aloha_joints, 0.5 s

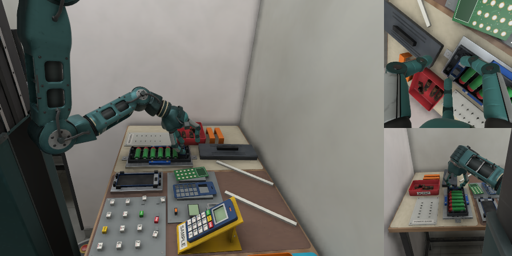R joints -39 -17 120 -45 -55 -125, 396 129 56, 43 5 -90, -90 9 -42, 60, tips 0 -43 152, 31 18 155, -31 18 155. Torso joints 742. Base. Camera 280 -575 496, 17 87 -46, 99 -16 5
[-0.677, -0.296, 2.101, -0.792, -0.952, -2.177, 0.41, 0.000, -0.043, 0.152, 0.031, 0.018, 0.155, -0.031, 0.018, 0.155, 0.742, 0.000, 0.000, 0.000]

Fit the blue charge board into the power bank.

[-0.660, -0.309, 2.081, -0.793, -0.903, -2.152, 0.30, 0.000, -0.043, 0.152, 0.022, 0.013, 0.152, -0.022, 0.012, 0.152, 0.742, 0.000, 0.000, 0.000]
